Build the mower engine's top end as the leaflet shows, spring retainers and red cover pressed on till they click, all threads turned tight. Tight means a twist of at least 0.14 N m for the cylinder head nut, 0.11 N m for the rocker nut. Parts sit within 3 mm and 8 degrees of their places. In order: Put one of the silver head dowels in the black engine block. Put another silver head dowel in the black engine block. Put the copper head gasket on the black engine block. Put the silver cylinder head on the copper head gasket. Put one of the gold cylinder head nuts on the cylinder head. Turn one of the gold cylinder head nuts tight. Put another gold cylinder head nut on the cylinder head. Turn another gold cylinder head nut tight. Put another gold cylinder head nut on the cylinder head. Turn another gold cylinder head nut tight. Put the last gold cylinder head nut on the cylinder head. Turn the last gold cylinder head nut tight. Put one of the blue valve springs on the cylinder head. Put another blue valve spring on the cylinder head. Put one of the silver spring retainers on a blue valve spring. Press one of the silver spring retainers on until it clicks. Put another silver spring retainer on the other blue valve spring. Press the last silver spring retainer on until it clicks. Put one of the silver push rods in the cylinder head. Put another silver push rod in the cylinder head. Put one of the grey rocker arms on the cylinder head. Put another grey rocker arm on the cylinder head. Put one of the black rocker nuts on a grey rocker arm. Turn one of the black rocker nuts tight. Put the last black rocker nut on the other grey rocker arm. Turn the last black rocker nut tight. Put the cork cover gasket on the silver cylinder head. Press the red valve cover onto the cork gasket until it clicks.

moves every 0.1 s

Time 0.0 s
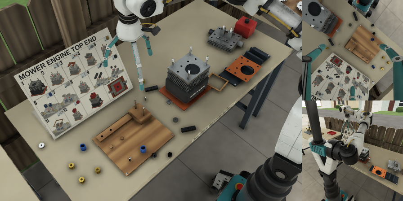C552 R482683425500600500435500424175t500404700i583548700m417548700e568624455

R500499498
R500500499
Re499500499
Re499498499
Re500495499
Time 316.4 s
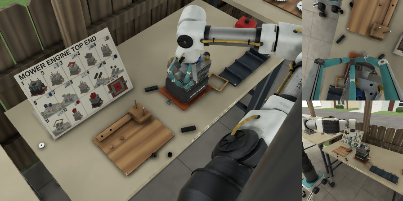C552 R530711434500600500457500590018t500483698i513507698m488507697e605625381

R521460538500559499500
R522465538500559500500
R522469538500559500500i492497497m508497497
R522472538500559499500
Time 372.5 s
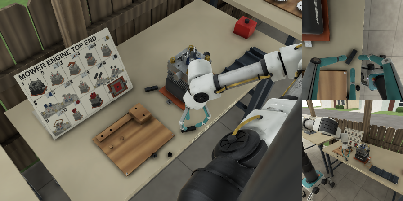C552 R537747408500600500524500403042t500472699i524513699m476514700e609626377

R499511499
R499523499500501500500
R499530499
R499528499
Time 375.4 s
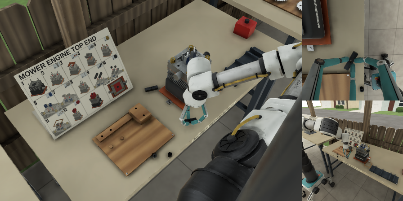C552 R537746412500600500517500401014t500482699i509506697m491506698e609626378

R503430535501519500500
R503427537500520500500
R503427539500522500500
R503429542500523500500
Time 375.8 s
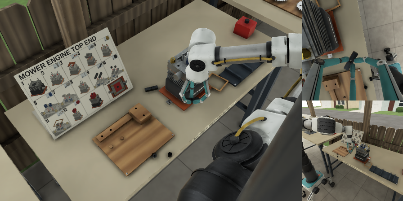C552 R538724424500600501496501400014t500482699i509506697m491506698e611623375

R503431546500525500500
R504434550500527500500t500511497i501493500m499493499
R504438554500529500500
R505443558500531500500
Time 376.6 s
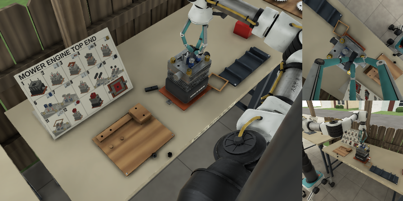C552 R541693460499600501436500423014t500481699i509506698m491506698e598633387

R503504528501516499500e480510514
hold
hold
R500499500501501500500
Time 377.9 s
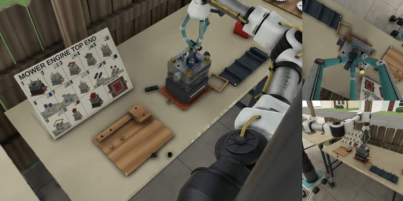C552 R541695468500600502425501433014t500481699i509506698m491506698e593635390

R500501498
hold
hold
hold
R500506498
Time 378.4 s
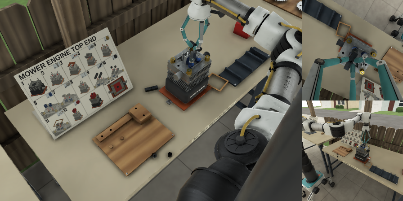C552 R541696468500600502425501433014t500481699i509506698m491506698e593635390

R500512498
R500514498
R500511498
R500505498500500500500
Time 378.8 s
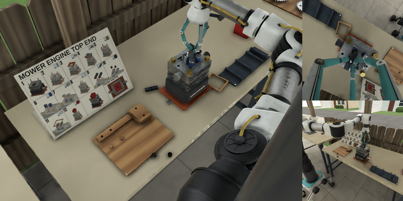C552 R541700468500600502425501433014t500481699i509506698m491506698e594635390

hold
R500499498
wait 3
R500499498t500509497i500495499m499495499
Rt500503499i500498500m500498500
Rt500499500i501500500m499500500
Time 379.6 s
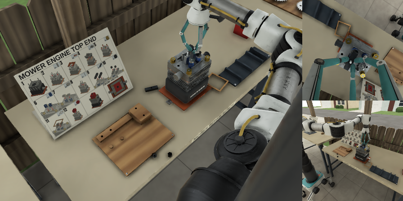C552 R541701468500600502425501433015t500481699i509506698m491506698e594636390

Rt500499500i502501500m499501500
Rt500498500m498501500
Rt500498500i503501500m497501500
Rt500495500i506503500m493503500
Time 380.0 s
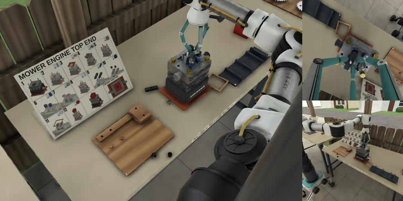C552 R541701468500600502425501433020t500478699i512507698m489507698e594636390

Rt500496500i508504501m492504501
Rt500499500m493503501
Rt500502500i504502501m496502501
Rt500502500
Rm499501500
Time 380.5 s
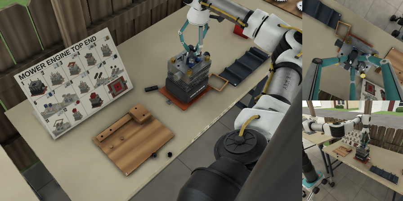C552 R541701468500600502425501433033t500477699i519511699m480512699e594636390

hold
Rm499500500
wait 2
R500484498
R498472498500503500500
R488466498500515500500
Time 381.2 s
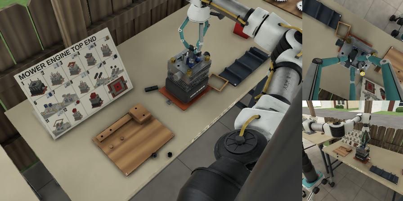C552 R541697468500600502424501434033t500477699i519511699m480511699e593635390

R477471498500530500500t500497500i503502500m497502500
R467483498499543501500t500496500i504502500m496502500
R462496498499550501500
R460505498500554501500i502501500
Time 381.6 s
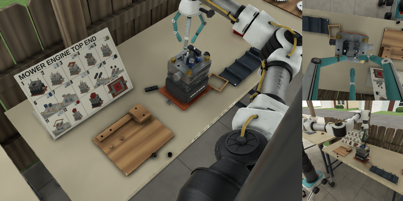C552 R531692468500600501404500472041t500473699i523513700m476513699e587638394

R459512497500555500500
R459518497500556500500
R458523498500556501500e472514511
R459527498500556501500e473512510
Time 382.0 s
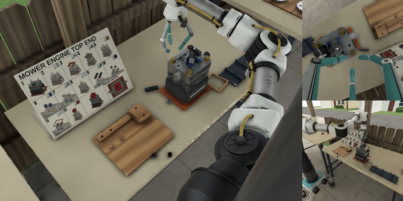C552 R518698467500600501405500531042t500473699i524514700m476513699e579642397

R460530498500555501500e473513509
R463540497500551501500e475518507
R466551497500545501500
R473564497500537500500
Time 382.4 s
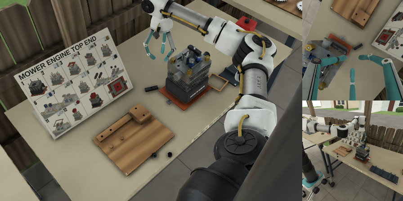C552 R507711467500600500434500575042t500473699i524514700m476513699e571647399

R478571498500531500500
R481575498500526500500
R483575498500523501500
R485568498501520501500
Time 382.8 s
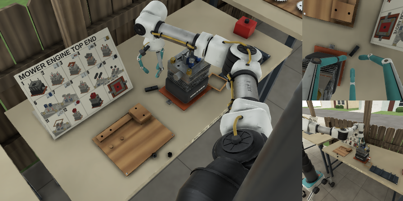C552 R501735467500600499458501591042t500473699i524514700m476513699e565656400

R488558498501517500500
R492538497501511500500
R496520497
hold
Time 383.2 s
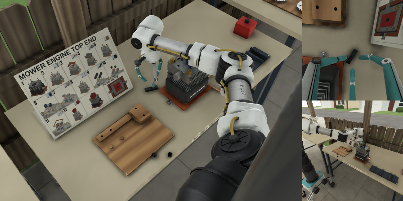C552 R498747467500600500470500595042t500473699i524514700m476513699e560662399

R500501498
hold
hold
R500510499500501500500
R500522499e491507499
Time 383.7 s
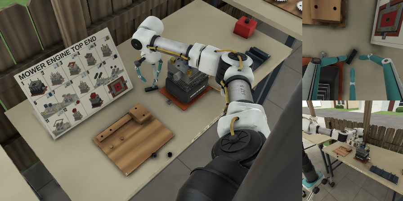C552 R498748467500600500470500595042t500473699i524514700m476513699e560662399

R500529498
R500528499
R500518498
hold
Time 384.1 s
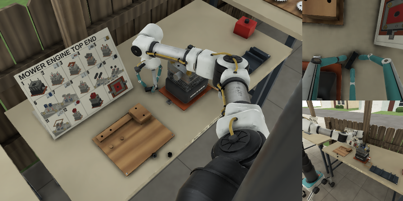C552 R498757467500600500471500596042t500473699i524514700m476513699e558665398

hold
hold
hold
Rt500505500i495497500m504498500
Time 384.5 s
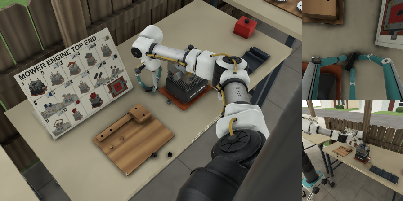C552 R498758467500600500471500596042t500473699i524514700m476513699e558665398

Rt500511500i490494500m509495500
Rt500512500i490494500m510495500
Rt500502499i497498499m503499499
Rt500505498i493496497m507496498
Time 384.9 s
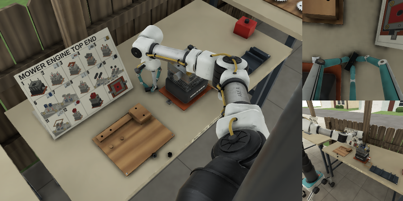C552 R498758467500600500471500596024t500481699i515509699m484510699e558665398

Rt500509496i489493495m510493496
R500493499t500509498
R500482499t500509498i493494498
R500477499t500510498i497494499m503495499
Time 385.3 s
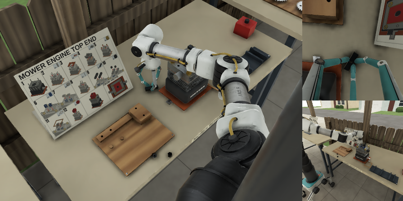C552 R498756467500600500471500596014t500483699i508508697m491508697e558665398

Rt500510497i498493499m502495499
Rm502494499
R500495498
Rt500508498i494494498m505495498
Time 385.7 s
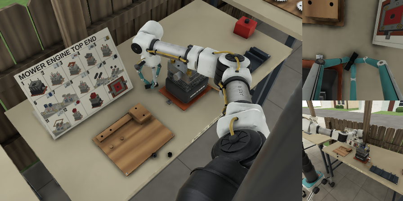C552 R498753467500600500471500596014t500483699i509508698m490508698e559664399

hold
hold
R503481498500502500500
R505462498500504500500t500509497i497494498
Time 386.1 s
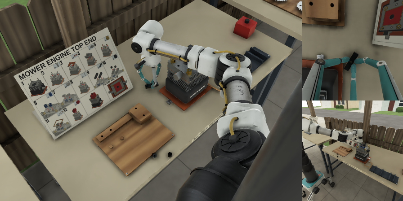C552 R498751467500600500472500596013t500483699i507508698m492507697e559663399

R508439498500507500500
R510425497500509500500
R512417497500510500500
R513413497500511500500i497493497m502494498e514470503
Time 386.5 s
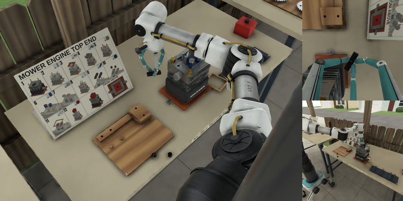C552 R501729467500600500481500598013t500483699i507508698m492508697e565656399

R519414496499516500500
R527417495499523500500i496494498m504495498
R541427493499535500500
R554437491499546500500
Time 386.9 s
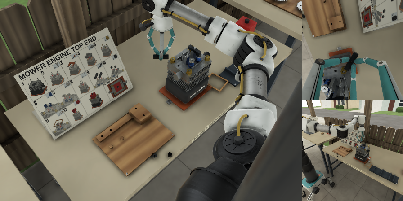C552 R510704466500600500507500600013t500483699i507508697m492508697e572647399

R564449491499554500500
R567461490498557500500
R560478491498551499500
R548493492499542499500
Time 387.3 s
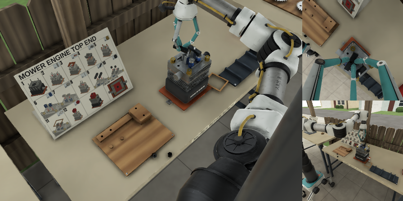C552 R530693463499600499560501580013t500483699i507508697m492508697e586639394

R530501495499527499500
R516502496
hold
hold
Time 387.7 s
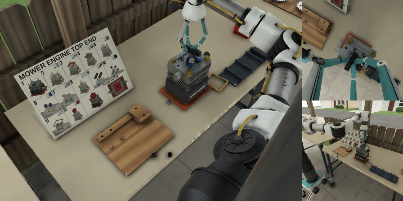C552 R536694463500600498573501568013t500483699i507508697m492508697e591637391

R500498498
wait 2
R500500499500501500500
R500501498500501501500
R500504498
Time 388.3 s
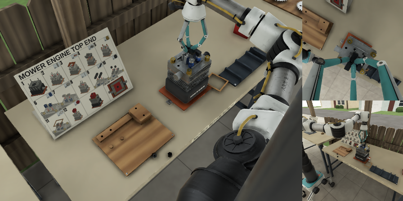C552 R536695463499600498574502567013t500483699i507508697m492508697e591637391

R500505498
hold
hold
hold
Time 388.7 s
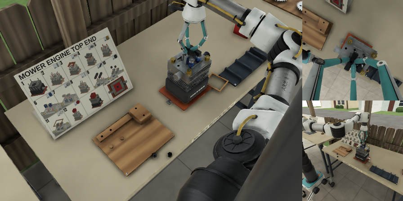C552 R535696463499600498574502567013t500483699i507508697m492508697e592637391

hold
R500506498
R500512498
R500514498
R500510498
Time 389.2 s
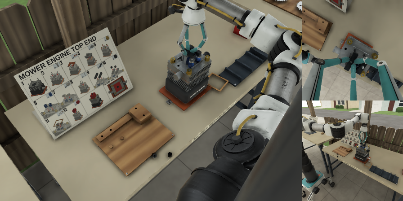C552 R535699463499600498574502567013t500483699i507508697m492508697e592637391

R500505498
hold
hold
hold
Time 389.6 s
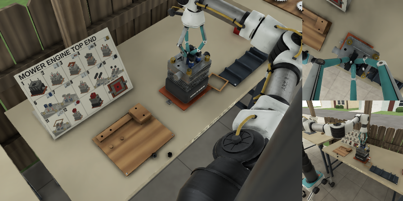C552 R535701463499600498574502567013t500483699i507508697m492508697e592637391

hold
R500499498
Rt500506498i497496498m503496498
Rt500502499i499499499m501499499
Rt500499500i501500500m499500500
Rt500499500i502501500m498501500
Rt500498500i502501500m498501500
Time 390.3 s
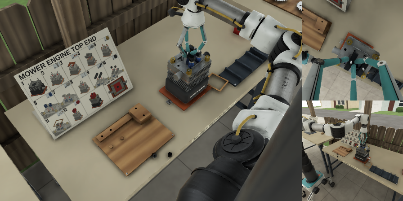C552 R535701463499600498574502567016t500481699i508509697m491508697e592637391

Rt500498500i503501500m497501500
Rt500495500i506503501m494502501
Rt500497501i508503502m492502502
Ri508502502m493502502
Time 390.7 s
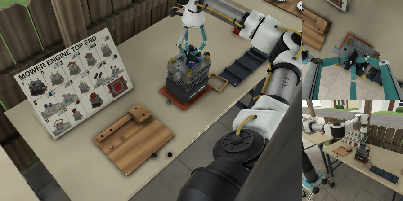C552 R535701463499600498574502567027t500477699i514511698m486510698e592637391

Rm495501501
Ri503500501m497501501
Ri502500500
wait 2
R500487498
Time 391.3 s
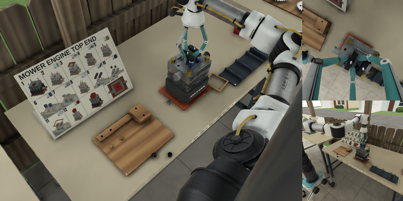C552 R535701463499600498574502567033t500477700i520512699m480512700e592637391

R500475498
R500464499
R500462498
R500471498
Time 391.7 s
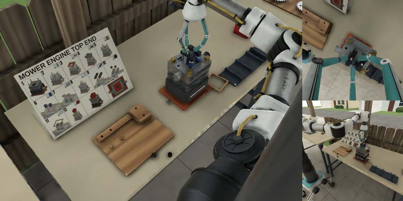C552 R535693463499600498574502567034t500477700i520512699m480512700e591637391

R500483498
hold
hold
hold
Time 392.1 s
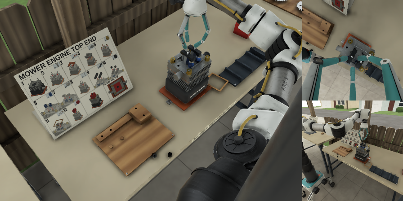C552 R535689463499600498574502567034t500477700i520512699m480512700e591637392

hold
B500499500
B499493500
B497485500
B496475500
